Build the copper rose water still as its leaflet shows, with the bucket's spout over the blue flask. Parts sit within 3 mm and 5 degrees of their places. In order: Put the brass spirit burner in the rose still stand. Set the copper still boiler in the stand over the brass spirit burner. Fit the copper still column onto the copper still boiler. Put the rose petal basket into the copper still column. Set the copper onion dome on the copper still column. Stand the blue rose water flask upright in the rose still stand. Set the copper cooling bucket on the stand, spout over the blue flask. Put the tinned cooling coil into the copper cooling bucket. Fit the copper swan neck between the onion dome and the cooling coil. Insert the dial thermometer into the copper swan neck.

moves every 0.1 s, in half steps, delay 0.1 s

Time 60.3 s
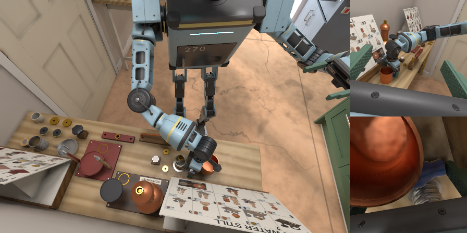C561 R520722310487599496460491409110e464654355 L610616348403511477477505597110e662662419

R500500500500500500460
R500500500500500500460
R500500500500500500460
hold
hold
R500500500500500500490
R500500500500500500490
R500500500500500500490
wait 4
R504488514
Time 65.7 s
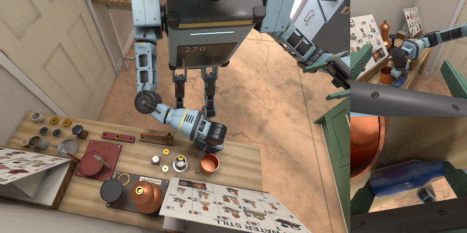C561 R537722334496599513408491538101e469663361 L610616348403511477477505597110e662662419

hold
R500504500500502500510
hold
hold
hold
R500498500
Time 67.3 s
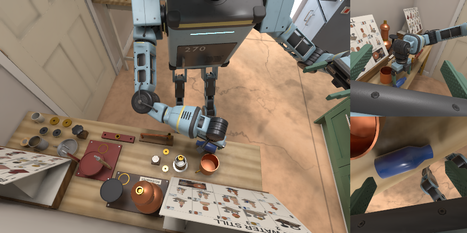C561 R537710335499599516411492545110e467661359 L611616348403511477477505597110e662662419

R500490533510534489460
R500496533510534489460
R503496530509532487460
R502496528507532486500
R502498528507532486500
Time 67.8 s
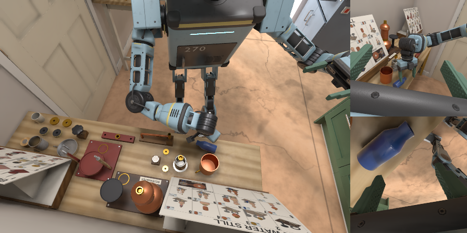C561 R537707344517596523429496570080e459667364 L611616348403511477477505597110e662662419

R501498526507532486500
R500498524507532486500
R497498523504534485500
R493498519504534485500
R488496508502532486500
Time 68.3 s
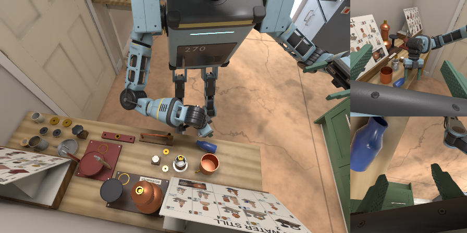C561 R537706352538590519456500590069e450675373 L611616348403511477477505597110e662662419

R485496496501532484500
R484496485500532485500
R486498478500532485500
R488498475498532486500
R489500472497532484500
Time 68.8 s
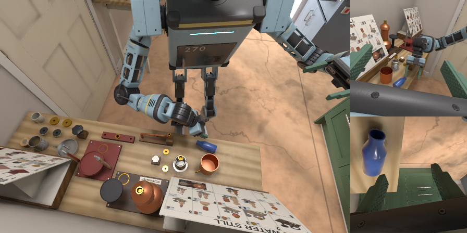C561 R533705349555584505486503599069e440679383 L610616348403511477477505597110e662662419

R488504470497532484500
R487508471495534485500
R488514475493534485500
R489520476494532487500
R493526481494530487500
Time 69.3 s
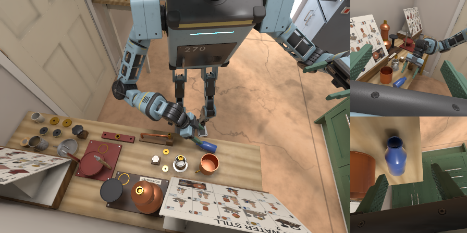C561 R530707342564576486514506599069e434684394 L610616348403511477477505597110e662662419

R496528486492528488500e512532560
R498526492494522492500e520534559
R498520496496516495500e521524545
R498512496497508497500e512512525
Re504504509
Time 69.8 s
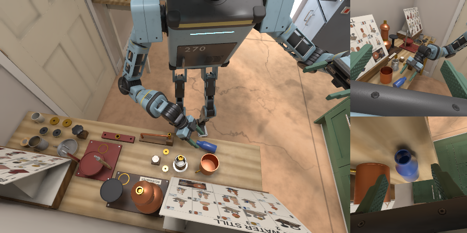C561 R529713338565568467538509592069e437691407 L611616348403511477477505597110e662662419

hold
hold
R515506493502500499500
R526516486
R531524481503502501500
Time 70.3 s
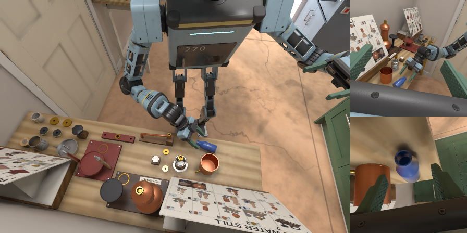C561 R530714337566568467538509592069e439692408 L610616348403511477477505597110e662662419

R531526481
R526524486
R518518492
R508510494
hold
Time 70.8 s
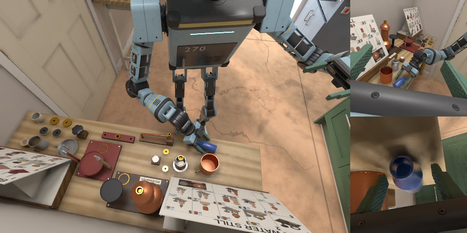C561 R537720333565568467539508592069e447693405 L611616348403511477477505597110e662662419

R500500500
R500500500500500500460
R500500500500500500460
R500500500500500500460
R500500500500500500460
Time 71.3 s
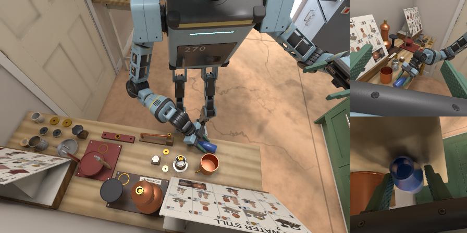C561 R538720333565568467539508592043e447693405 L610616348403511477477505597110e662662419

R500500500500500500490
R500500500500500500490
R500500500500500500490
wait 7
R500482500
R500460500e493494484
R498436501502494504500
R495422502505488511500
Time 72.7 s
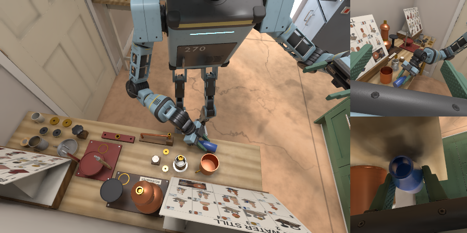C561 R538716333565568467539508592042e447693403 L611616348403511477477505597110e662662419

R484410503508480518500
R473410504508476523500
R460416505507472525500
R450428505507472525500
R440440503505472526500
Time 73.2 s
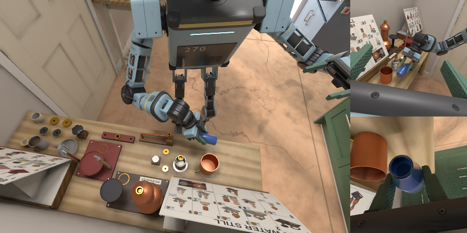C561 R533696334558579480523508597042e445684386 L611616348403511477477505597110e662662419

R433452502505472526500e470444450
R428462502504472527500
R424472502502472528500e456442467
R424480502499474527500e445432470
R423484500497474528500e438424476
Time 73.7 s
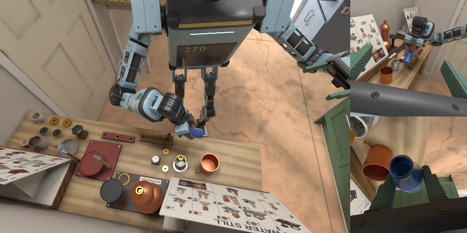C561 R516683335540592496495506600042e437669374 L610616348403511477477505597110e662662419

R425488499496472526500e440422484
R424492497496472526500e443424491
R426496497495474527500e448430497
R427498494492474526500e454436501
R425498490489474525500e460452509
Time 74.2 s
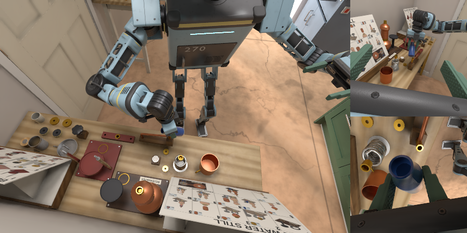C561 R495680335516599500469505595042e421649370 L610616348403511477477505597110e662662419

R426500488489474525500e464458512
R428502482489474525500e466456513
R429504480487474524500
R429506475486474522500
R431510470484472523500
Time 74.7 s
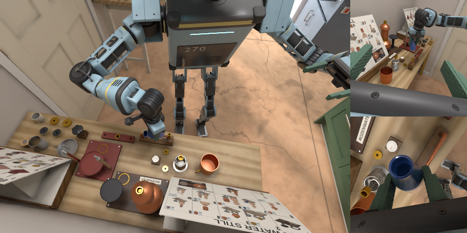C561 R473681331492599490443504582042e411638374 L611616348403511477477505597110e662662419

R435514464484472523500
R439518458481474522500
R443522452481474520500
R446524445480474518500
R450530439479474516500
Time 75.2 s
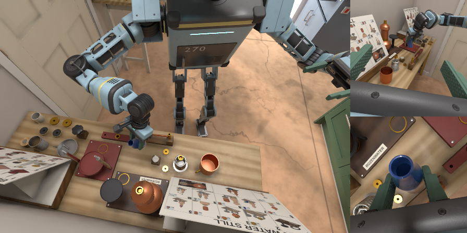C561 R456685320477593470424502564042e404636380 L611616348403511477477505597110e662662419

R455534435477474517500
R459540431476472515500
R460544428475472513500e496508511
R461552430477474513500
R465556437478478510500
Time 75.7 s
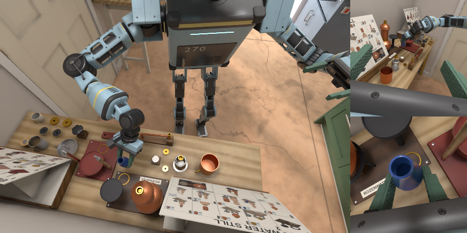C561 R445694304475582449411501545042e402638384 L611616348403511477477505597110e662662419

R476554458483484506500
R490542478490490502500
R498524492
R501508497498498501500
hold
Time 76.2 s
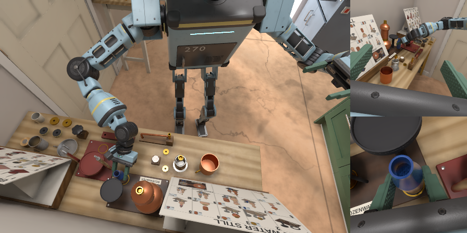C561 R439707293479572434405500530042e403643385 L610616348403511477477505597110e662662419

R501500502
hold
R501504502501500497500
R501508502
R501510502
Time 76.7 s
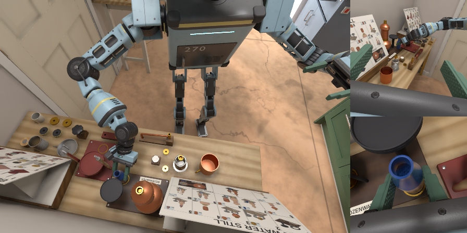C561 R439708293480572434405501530042e403643386 L611616348403511477477505597110e662662419

R503510501
R500510500
R500510500
R500510500
R500510500
